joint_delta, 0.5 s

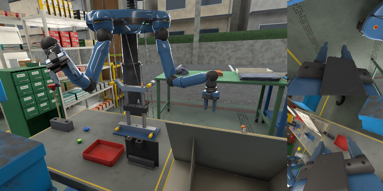R joints 42 31 117 49 -111 0, 554 -427 1108, 71 31 -64, 4 -92 -40, 72. L joints 25 12 98 0 -108 -88, 474 397 799, 2 2 -100, -89 -46 -3, 44. Torso joints 633. Base. Camera 1273 -296 1231, -91 26 -31, 29 96 -4

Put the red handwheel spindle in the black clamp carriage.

R499500498498502499500 L500502496500502500500 B375527501
